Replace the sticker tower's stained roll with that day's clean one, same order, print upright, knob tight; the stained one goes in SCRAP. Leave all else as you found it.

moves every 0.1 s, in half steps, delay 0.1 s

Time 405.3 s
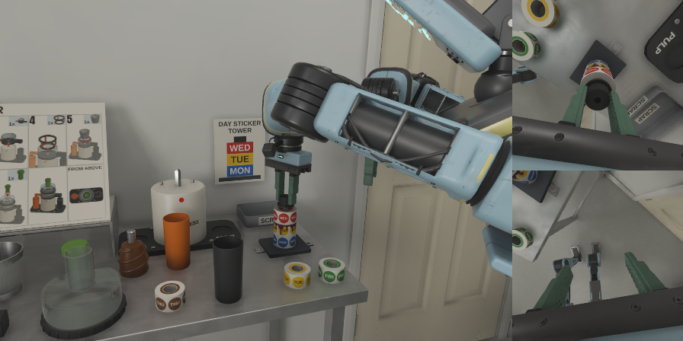C515 R573568474500600500540500592076e621515535 L520581465500600500427500568031e520513389

L500500500503436501500
L500500500500478500500
hold
L500500500500500500500
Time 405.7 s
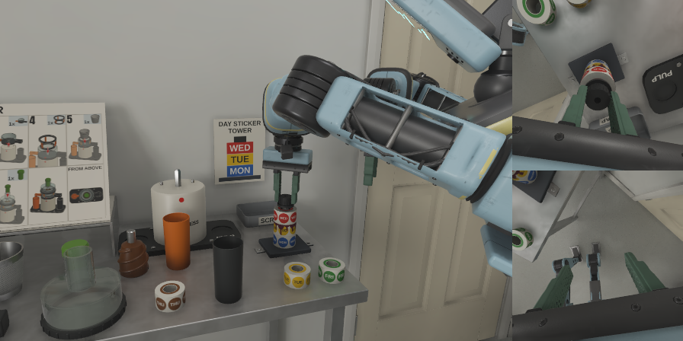C515 R573568474500600500540500592076e621515535 L520581465500600500406500535031e521511389

hold
hold
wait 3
L500502500
hold
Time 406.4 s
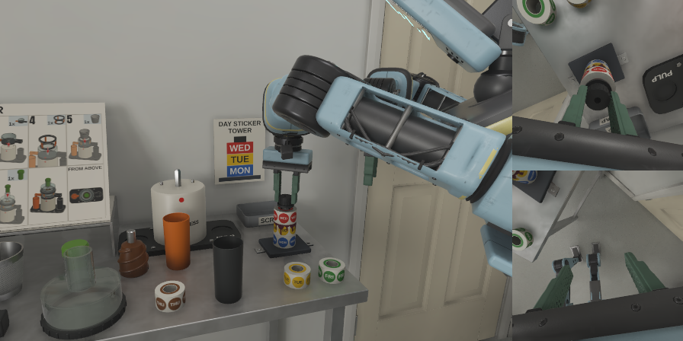C515 R573568474500600500540500592076e621515535 L520581465500600500406500535031e521511389

hold
hold
L500482500
R497500499 L500466500
R481504496 L495458496
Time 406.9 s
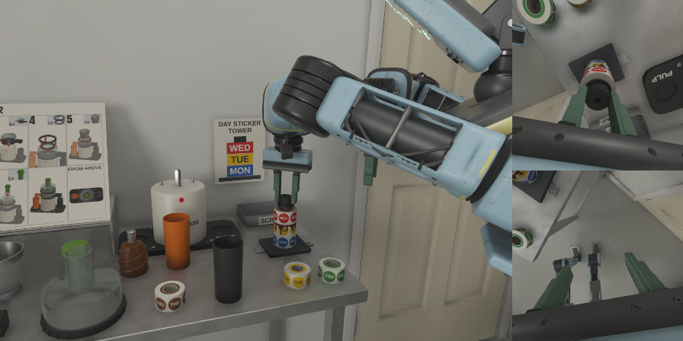C515 R573568474500600500540500592076e621515535 L520580465500600500406500535031e521511389

R459508494 L486462487
R434510489 L463476467e490482471
R412514485 L444490447
R402516480 L430498434
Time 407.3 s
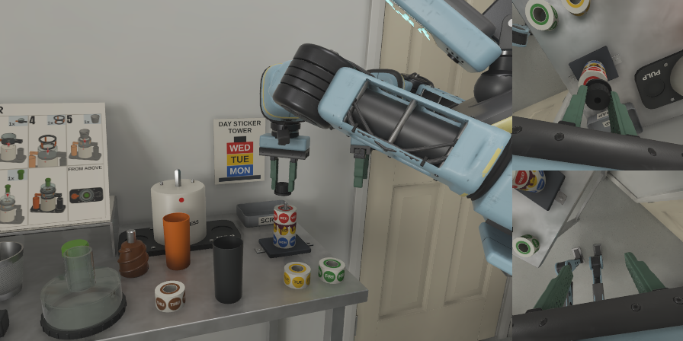C515 R564570473500600500540500592076e614516533 L516572462500600500407500535031e520507385

R398516483e426500459 L425500430
R398516483 L422502430
R399516484 L425500430e477504443
R401516483 L425500430e483500444
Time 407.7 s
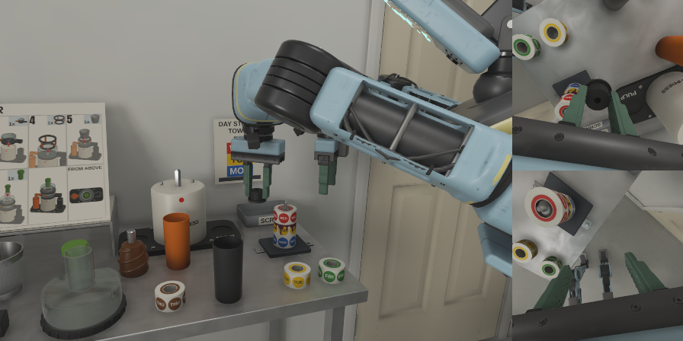C515 R542573469501600500540500592076e597517524 L500572448500600500406500535031e513508372

R407514484 L422500430
R429512488501498502500 L422500430
R451508492 L424500429
R476504497 L426500432
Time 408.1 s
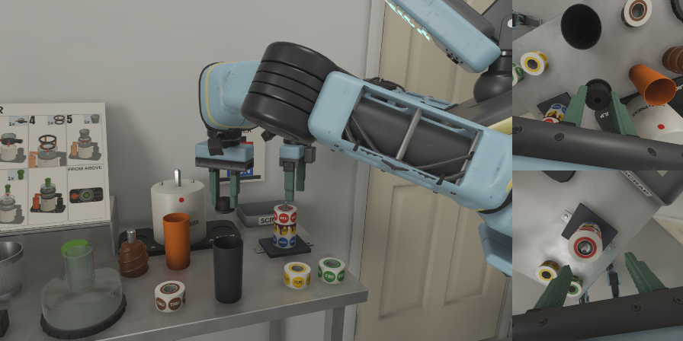C515 R523576466501600500540500592076e584519514 L482572432500600500406500535031e509509360

L426498432e493508468
L427498433e495508472
L432498437e494512477
L446500450e495510486
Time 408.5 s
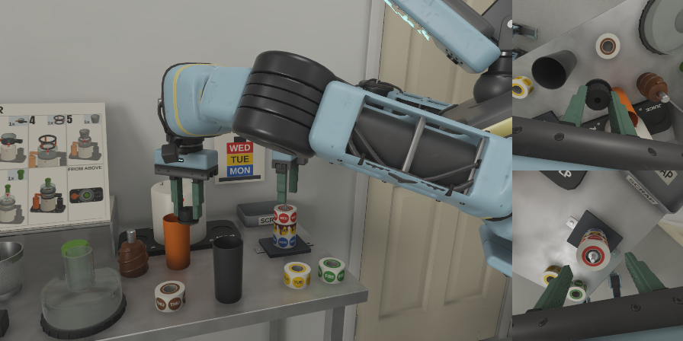C515 R520577465500600500539500592076e582520512 L466572417500600500407500535031e507512352

R500500500 L465502466
L481500484
hold
hold
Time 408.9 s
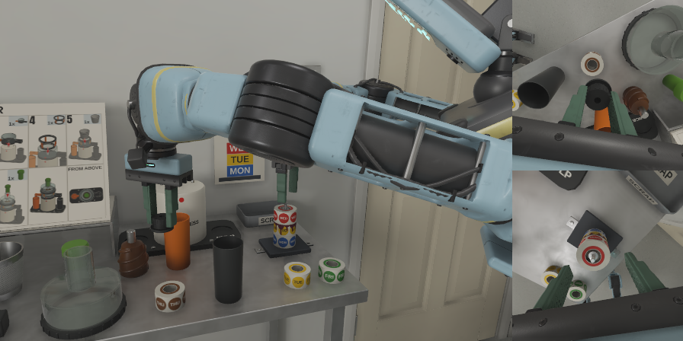C515 R520577465500600500539500592076e582520512 L457572409500600500406500535031e506514350

hold
R497514495
R493530493
R494542495
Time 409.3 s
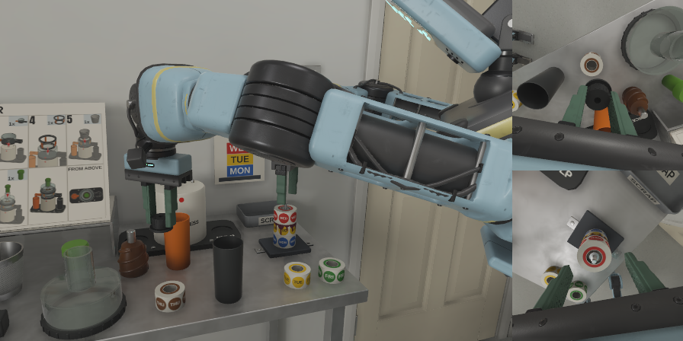C515 R520579465500600500539500592076e582520512 L457572409500600500406500535031e506514350

R498546497
R501540497
R500528500500500500473
R500516500
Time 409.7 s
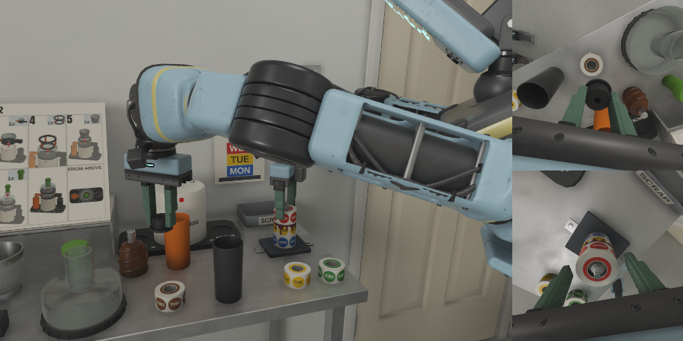C515 R519588464500600500539500592076e580525512 L457572410500600500406500535031e506514350

hold
hold
R500500500
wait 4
R500480500
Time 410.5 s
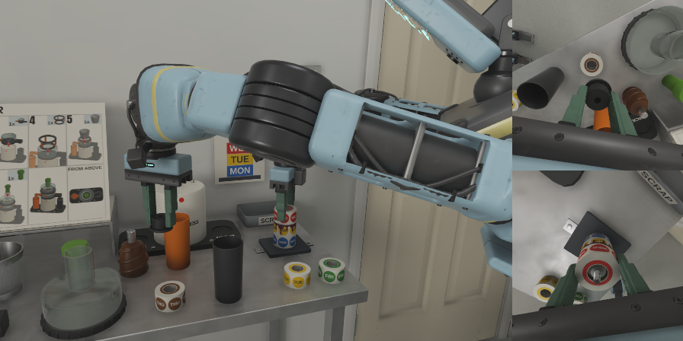C515 R519589464500600500539500592054e580526512 L457572410500600500406500535031e506514350

R500458500
R500434500e509462499
R499420498e504458492
R492414491e499460484
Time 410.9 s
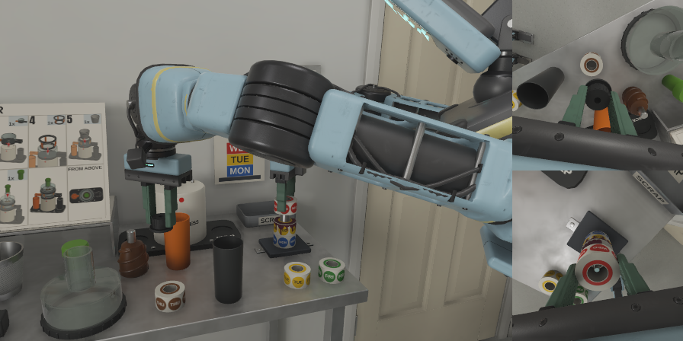C515 R519581464500600500539500592054e581522512 L457572410500600500406500535031e506514350

R482428481e488466472 L500498500
R468486464e473492460
R454546451e459522451
R449576448
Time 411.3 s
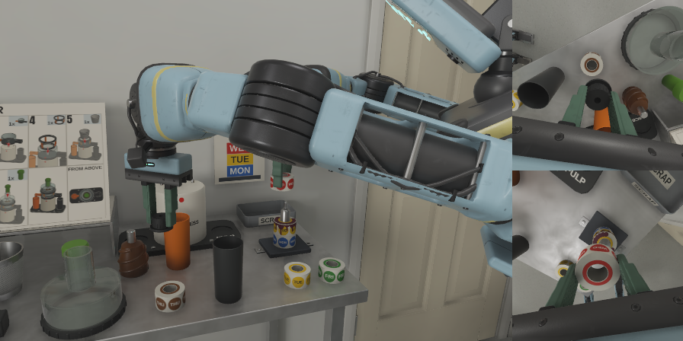C515 R515568460500600500539500592054e578516506 L457572410499600500406499535031e506514350

R449578448
R452578448
R454578447
R456580450
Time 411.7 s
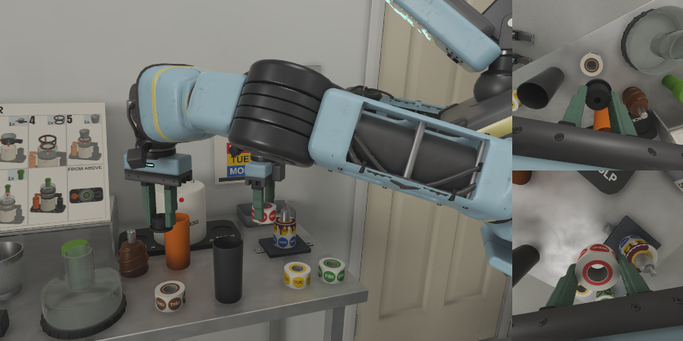C515 R504585448501600500539500592054e568525493 L457572410500600500406500535031e506514350

R460580457
R475572474
R486558487
R496542498
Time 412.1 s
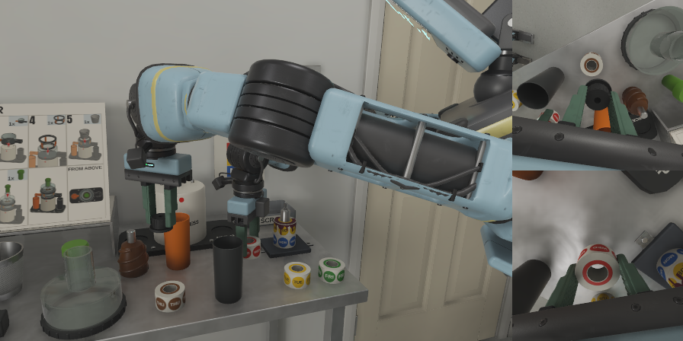C515 R496601439501600500539500592054e562536479 L457572409500600500406500535031e506514350

R500530500
R500516500
hold
hold
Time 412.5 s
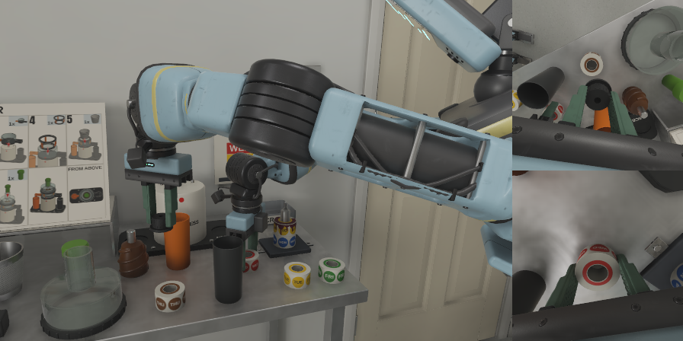C515 R496608439500600500539500592054e562540478 L457572410500600500406500535031e506514350

R500500500
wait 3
R500500500500500500522
hold
hold
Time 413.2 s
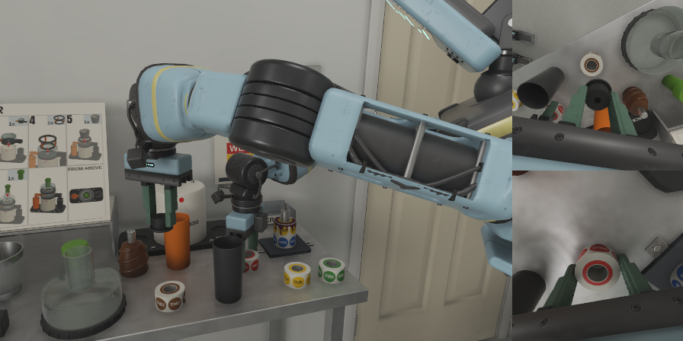C515 R496608439500600500539500592065e562540478 L457572410500600500406500535031e506514350

hold
R500492500
R500476500
R500452500
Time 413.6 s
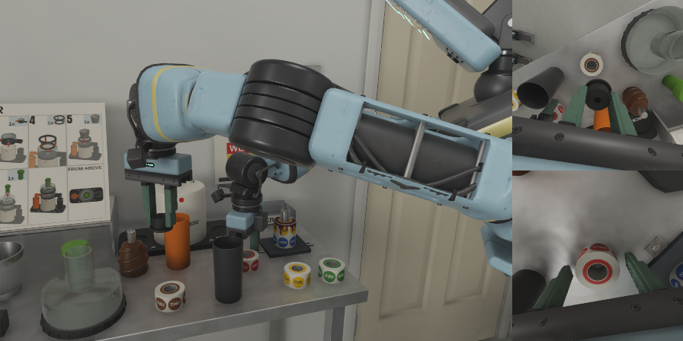C515 R496607439500600500539500592076e562540478 L457572410500600500406500535031e506514350

R500424500
R503406505
R513402515
R528414530
